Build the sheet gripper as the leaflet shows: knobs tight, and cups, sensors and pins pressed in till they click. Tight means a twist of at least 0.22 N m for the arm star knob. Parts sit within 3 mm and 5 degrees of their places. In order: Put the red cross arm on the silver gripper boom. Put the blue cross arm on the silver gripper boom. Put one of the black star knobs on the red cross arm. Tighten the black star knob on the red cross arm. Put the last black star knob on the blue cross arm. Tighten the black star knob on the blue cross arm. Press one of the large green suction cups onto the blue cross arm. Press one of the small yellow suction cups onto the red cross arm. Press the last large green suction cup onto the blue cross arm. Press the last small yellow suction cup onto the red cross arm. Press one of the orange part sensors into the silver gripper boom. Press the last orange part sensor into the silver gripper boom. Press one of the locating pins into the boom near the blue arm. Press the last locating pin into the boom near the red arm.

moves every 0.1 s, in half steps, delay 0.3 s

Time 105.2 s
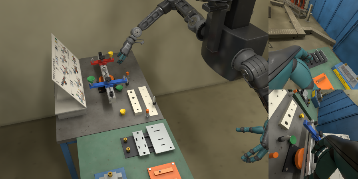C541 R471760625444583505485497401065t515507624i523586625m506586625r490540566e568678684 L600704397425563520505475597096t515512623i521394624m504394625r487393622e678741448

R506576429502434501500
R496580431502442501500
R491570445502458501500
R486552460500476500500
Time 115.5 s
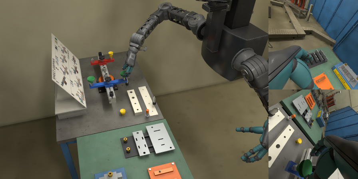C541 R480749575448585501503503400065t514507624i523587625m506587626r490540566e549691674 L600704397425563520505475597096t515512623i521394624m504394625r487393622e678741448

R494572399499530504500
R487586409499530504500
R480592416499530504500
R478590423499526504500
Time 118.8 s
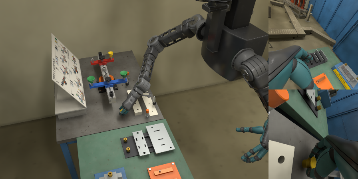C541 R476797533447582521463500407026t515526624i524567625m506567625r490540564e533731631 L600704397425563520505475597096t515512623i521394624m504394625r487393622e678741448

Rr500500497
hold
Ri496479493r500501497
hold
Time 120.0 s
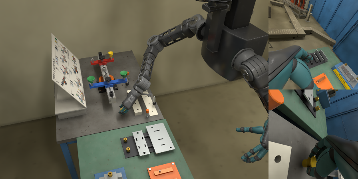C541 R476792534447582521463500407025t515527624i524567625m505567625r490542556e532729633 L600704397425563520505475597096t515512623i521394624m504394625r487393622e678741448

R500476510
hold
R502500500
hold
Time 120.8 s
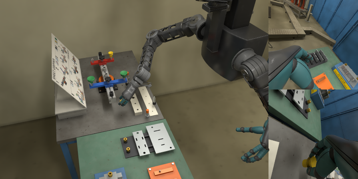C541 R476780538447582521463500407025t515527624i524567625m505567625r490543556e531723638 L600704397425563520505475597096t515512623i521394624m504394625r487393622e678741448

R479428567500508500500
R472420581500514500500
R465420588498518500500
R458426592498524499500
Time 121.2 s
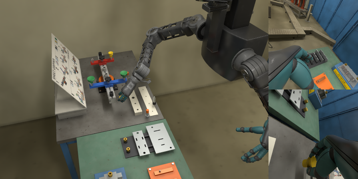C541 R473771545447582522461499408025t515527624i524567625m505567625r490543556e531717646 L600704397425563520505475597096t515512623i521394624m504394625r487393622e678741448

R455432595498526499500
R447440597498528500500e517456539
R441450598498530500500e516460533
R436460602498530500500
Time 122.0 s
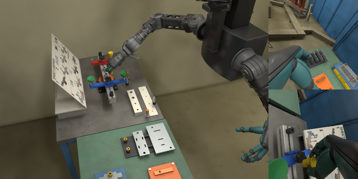C541 R453746585458583536432497427025t515527624i524567625m505567625r490543556e538701664 L600704397425563520505475597096t515512623i521394624m504394625r487393622e678741448

R424506602498530500500
R425514600498528500500
R425516598498526500500e484502483
R426520596498522500500
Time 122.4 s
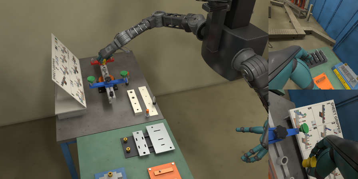C541 R439744607467584543417496444025t515527624i524567625m505567625r490543556e539700664 L600704397425563520505475597096t515512623i521394624m504394625r487393622e678741448

R431520588498520500500
R447520570500514500500
R462516548500510502500t504536485m500482492
R479508524
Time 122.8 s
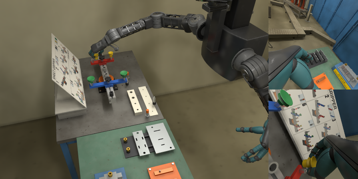C541 R423747627476585547408496460025t515527624i524567625m505567625r490543556e535701660 L600704397425563520505475597096t515512623i521394624m504394625r487393622e678741448

hold
R500500500
hold
hold
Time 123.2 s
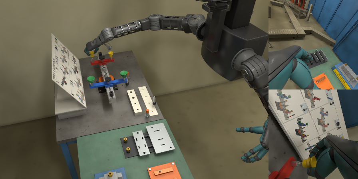C541 R416750636479585548406495466025t515527624i524566625m506567625r490543556e533702657 L600704397425563520505475597096t515512623i521394624m504394625r487393622e678741448

hold
R500510500
R500520500
R500522500
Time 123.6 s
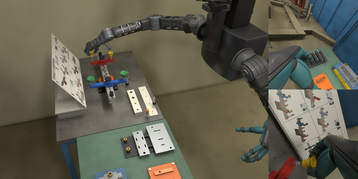C541 R416750636478585548406495466025t515527624i525566625m506567625r490543556e533702657 L600704397425563520505475597096t515512623i521394624m504394625r487393622e678741448

R500518500
R500516500
R500518498
R501518498
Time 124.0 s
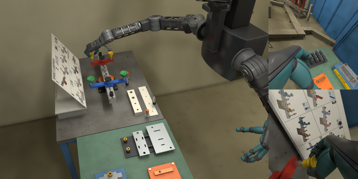C541 R416754636478585548406495466025t515527624i525566625m506567625r490543556e533704656 L600704397425563520505475597096t515512623i521394624m504394625r487393622e678741448

R502516500
R502510500500500498500
hold
hold
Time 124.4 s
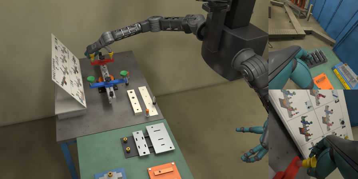C541 R416757635478585548406495466025t514527624i524566625m506567625r490543556e533705656 L600704397425563520505475597096t515512623i521394624m504394625r487393622e678741448

R502502501
R500498502
R500498500t506536485i496479492
hold
hold
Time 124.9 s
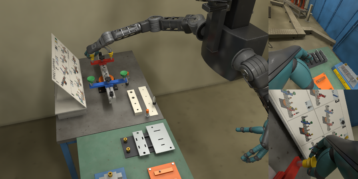C541 R416757635479585548406496466025t514527624i524566625m506567625r490543556e533705656 L600704397425563520505475597096t515512623i521394624m504394625r487393622e678741448

Rt503519495i499489497m500490497
Rt499500500i501500500m500499500
R500498502t500498500i501502500m500502500
Rt500497500i500504500m500504500
Rt500492500i500509500m500509500r500499502
Ri500509500m500509499r500499505
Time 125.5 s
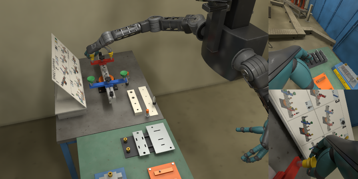C541 R416756635479585548406496466028t514525624i524568625m506568626r490543556e533705656 L600704397425563520505475597096t515512623i521394624m504394625r487393622e678741448

Rt501496500i500504500m500504499r500497506
Rr500498506
Ri500498500r500499505
hold
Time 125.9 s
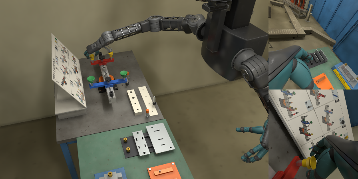C541 R416756636479585548406496466044t514518624i524577626m506577625r490542559e533704656 L600704397425563520505475597096t515512623i521394624m504394625r487393622e678741448

hold
R505478495t500496500i500504500m501504500r500500501
R516460488
R547462481
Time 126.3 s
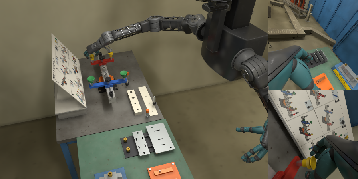C541 R416756636479585548406496466043t515518624i524575626m506576625r490540565e533704656 L600704397425563520505475597096t515512623i521394624m504394625r487393622e678741448

R580484475500502500500
R608514470504508499500
R619536466506512499500e541480544
R621550465508514498500e535488533
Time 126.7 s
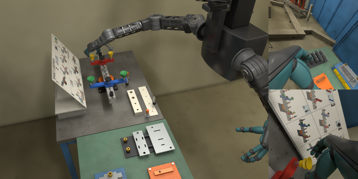C541 R423750633478585548406495466050t515514624i524579626m507580625r490540566e538701663 L600704397425563520505475597096t515512623i521394624m504394625r487393622e678741448

R621556471510516498500e528496524
R623562481509518496500
R620564488509516496500
R613570490508514498500
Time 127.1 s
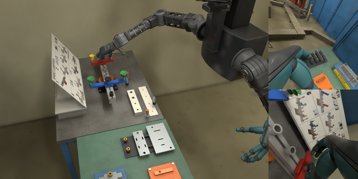C541 R447757627482583553404497473051t515514624i524579626m507580625r490540566e545699670 L600704397425563520505475597096t515512623i521394624m504394625r487393622e678741448

R602576488506512499500
R579566487504508499500
R553550489
R527526494
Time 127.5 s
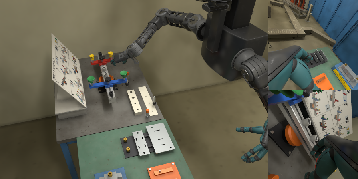C541 R472770624489580559401499484051t515514624i524579626m507580625r490540566e549701672 L600704397425563520505475597096t515512623i521394624m504394625r487393622e678741448

hold
R500502500
hold
hold
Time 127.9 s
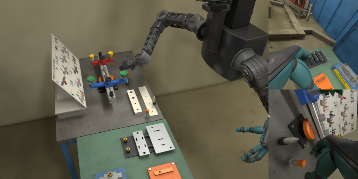C541 R481779623491579560401499486051t515514624i524579626m507580625r490540566e549703672 L600704397425563520505475597096t515512623i521394624m504394625r487393622e678741448

hold
R498518500t500506500i500495500m500495500
R499536502
R500548502i500495500
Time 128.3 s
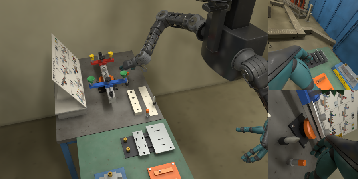C541 R481779623491579560401499486051t515514624i524579626m507580625r490540566e549703672 L600704397425563520505475597096t515512623i521394624m504394625r487393622e678741448

R500548500t500503500
R500546500t501514498i499492499m499494499r500500498
R500536500t500504500i499497500m500498500r500500499
R500522500t500497501i500501500r500500501
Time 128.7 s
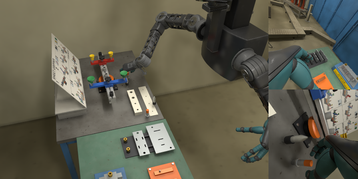C541 R481788623491579560401500486040t515520624i524574626m507575625r490540566e549707670 L600704397425563520505475597096t515512623i521394624m504394625r487393622e678741448

Rt499493501r500500501
R500500500
hold
hold
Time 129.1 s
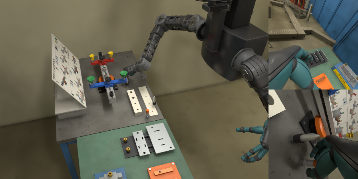C541 R481793623491579560401499486036t515522624i524572625m507573625r490540566e548710669 L600704397425563520505475597096t515512623i521394624m504394625r487393622e678741448

hold
Rt500513500i500488500m500489500
hold
Rt500512500i500488500m500488500
Rt501505499i499497499m500498500
Rt502517494i498492497m499493497r500500498
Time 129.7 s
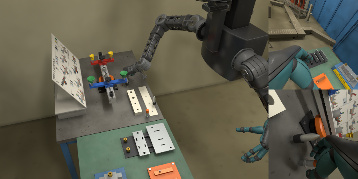C541 R481793623491579560401499486026t515527625i524567626m507568625r490540566e548710669 L600704397425563520505475597096t515512623i521394624m504394625r487393622e678741448

Rt504530486i497486494m499487493r500500497
Rt504534483i498483493m499483491r500500497
Rt502526489i498486495m499485493r500500497
Rt501522491i498488496m499486494r500500497
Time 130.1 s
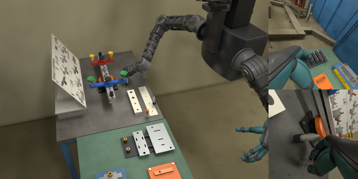C541 R481793623491579560401499486011t516535623i523560625m506562625r490540565e548710669 L600704397425563520505475597096t515512623i521394624m504394625r487393622e678741448

Rt501521491i498491497r500500497
Rt502519492i499492497m500488495r500500497
Rt501517493i499494497m500489495r500501497
R500490500t501515494i499495498m499490495
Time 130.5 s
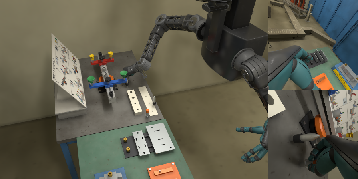C541 R481793623491579560401499486008t515536623i523558624m506562625r490540561e548710669 L600704397425563520505475597096t515512623i521394624m504394625r487393622e678741448

R500472500t501514495m499491496r500501498
R492452500498498499500r500501499
R481438498495496497500t501516494i499494498m500490495r500501499
R473436498493496497500r500501499
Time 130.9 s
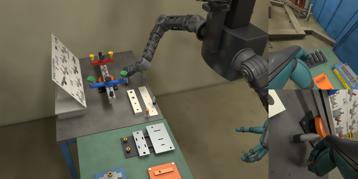C541 R481792623491579560401499486009t515536623i524558624m506562625r490541558e549709670 L600704397425563520505475597096t515512623i521394624m504394625r487393622e678741448

R470448497494496499500t501518493i499493498m500489495r500501499
R479468499496498499500
hold
R498496500
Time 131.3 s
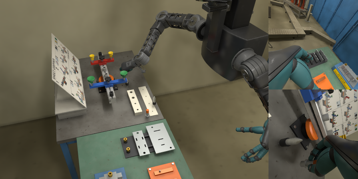C541 R477780623491581557401500484009t515536623i524558624m506562624r490542556e549703672 L600704397425563520505475597096t515512623i521394624m504394625r487393622e678741448

hold
R500500500t500517494i498494498
R494492499
R479474499
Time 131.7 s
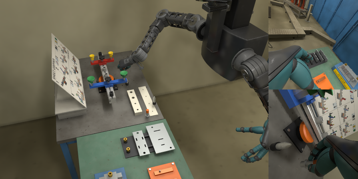C541 R475777622491582556401500483009t515536623i524557624m506562624r490543556e549702672 L600704397425563520505475597096t515512623i521394624m504394625r487393622e678741448

R458450496496498501500
R439430494494496499500t501516494i499495498m499490496
R425420495491494498500e484480493
R414418492487494499500
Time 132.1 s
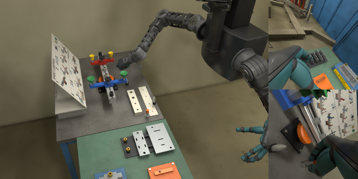C541 R471772622490583555402500483009t514535624i523557624m506562624r490543556e549701672 L600704397425563520505475597096t515512623i521394624m504394625r487393622e678741448

R409426489487494499500
R411442482487492499500
R422468482492494500500t501519493i499494498m500488495
R435496485t501522491i499492497m500487494
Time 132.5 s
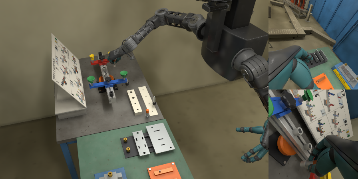C541 R454756620489587549402500479009t515535624i523557624m506562625r490543556e544699669 L600704397425563520505475597096t515512623i521394624m504394625r487393622e678741448

R459512491498498500500t502524490i499491497m500485493
R481508496
Ri498493497m499486493
Rt501516494i499497499m498489495
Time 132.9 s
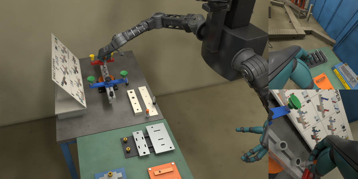C541 R441753616489589545403500476009t514536623i524557624m507562625r490543556e538703662 L600704396425563520505475597096t515512623i521394624m504394625r487393622e678741448

Rt501514495i499498499m498490496
R500506500498500500500t500513496
R500516500496500501500
R500522500
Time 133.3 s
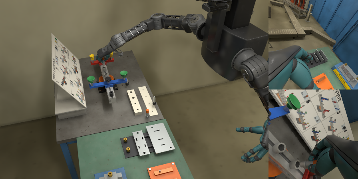C541 R440753616488589544403499475009t514535624i524557624m506562625r490543556e538703662 L600704397425563520505475597096t515512623i521394624m504394625r487393622e678741448

R500518500
R500514500
R500512500
R500510500
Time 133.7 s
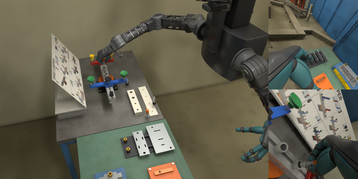C541 R440757616488590543403499475009t514535624i523557624m505561625r490543556e538704662 L600704397425563520505475597096t515512623i521394624m504394625r487393622e678741448

R500510500
Rt501517494i499497499m500489495
R502508501500500500500t502519493i499496499m500488495
Rt502520492i499495499m500488494
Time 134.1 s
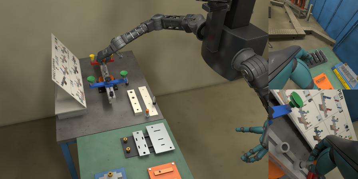C541 R440758616487590543403498475009t514535624i523557624m505561625r490543556e538704662 L600704397425563520505475597096t515512623i521394624m504394625r487393622e678741448

Rt502521492m500487494
R500502502t502520492
R500490502
R500486502t502518493i499496499m500488495
R500488502t501514495i500498499m500490496
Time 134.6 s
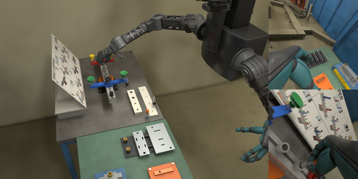C541 R440758616487590543403498475008t514536624i523556624m505561624r490543556e538704662 L600704397425563520505475597096t515512623i521394624m504394625r487393622e678741448

Rt500511496i500499499m500491496
R500498500t500510497
Rt500510497i499499500
R500500498498500499500t500512496i499498500
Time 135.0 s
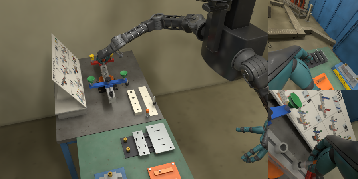C541 R440756616487590543403498475009t514536624i524557625m506562625r490543556e538703662 L600704397425563520505475597096t515512623i521394624m504394625r487393622e678741448

R500502498496500493500t500514496
R500504500496500493500t500513495
R498506500t500512496
R500512500500500498500
